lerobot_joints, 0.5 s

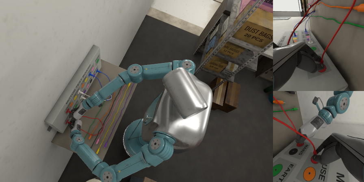R joints 76 -16 -92 45 46 -27 -25, 593 203 186, 74 1 -67, -1 100 0, 0, tips 16 36 124, 16 57 126, 7 45 65. L joints 45 45 -59 73 109 -28 -120, 592 254 81, 75 -1 -66, 2 100 0, 0, tips 15 -37 124, 16 -59 126, 6 -45 65. Torso joints 418. Base. Camera 225 421 1346, 3 -42 -91, -92 -37 14
{"right_j1.pos": 75.7, "right_j2.pos": -15.7, "right_j3.pos": -91.9, "right_j4.pos": 45.0, "right_j5.pos": 45.6, "right_j6.pos": -27.2, "right_j7.pos": -25.2, "right_grip.pos": 0, "right_thumb_x.pos": 15.9, "right_thumb_y.pos": 36.0, "right_thumb_z.pos": 123.6, "right_index_x.pos": 16.2, "right_index_y.pos": 57.5, "right_index_z.pos": 126.2, "right_middle_x.pos": 6.5, "right_middle_y.pos": 44.5, "right_middle_z.pos": 64.8, "left_j1.pos": 44.8, "left_j2.pos": 45.2, "left_j3.pos": -58.5, "left_j4.pos": 72.8, "left_j5.pos": 108.8, "left_j6.pos": -27.8, "left_j7.pos": -119.9, "left_grip.pos": 0, "left_thumb_x.pos": 15.1, "left_thumb_y.pos": -37.0, "left_thumb_z.pos": 124.3, "left_index_x.pos": 15.9, "left_index_y.pos": -58.6, "left_index_z.pos": 126.3, "left_middle_x.pos": 6.5, "left_middle_y.pos": -44.8, "left_middle_z.pos": 64.6, "t1.pos": 418.1, "forward.pos": 0.0, "left.pos": 0.0, "turn_left.pos": 0.0}

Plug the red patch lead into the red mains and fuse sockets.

{"right_j1.pos": 75.9, "right_j2.pos": -17.0, "right_j3.pos": -92.0, "right_j4.pos": 40.7, "right_j5.pos": 50.4, "right_j6.pos": -25.2, "right_j7.pos": -30.2, "right_grip.pos": 0, "right_thumb_x.pos": 18.0, "right_thumb_y.pos": 58.4, "right_thumb_z.pos": 114.8, "right_index_x.pos": 20.8, "right_index_y.pos": 34.2, "right_index_z.pos": 116.2, "right_middle_x.pos": 6.5, "right_middle_y.pos": 44.5, "right_middle_z.pos": 63.6, "left_j1.pos": 45.6, "left_j2.pos": 43.7, "left_j3.pos": -57.8, "left_j4.pos": 70.1, "left_j5.pos": 109.3, "left_j6.pos": -29.2, "left_j7.pos": -121.4, "left_grip.pos": 1, "left_thumb_x.pos": 17.0, "left_thumb_y.pos": -60.2, "left_thumb_z.pos": 114.3, "left_index_x.pos": 20.2, "left_index_y.pos": -34.0, "left_index_z.pos": 115.5, "left_middle_x.pos": 6.5, "left_middle_y.pos": -44.9, "left_middle_z.pos": 63.5, "t1.pos": 418.1, "forward.pos": 0.0, "left.pos": 0.0, "turn_left.pos": 0.0}
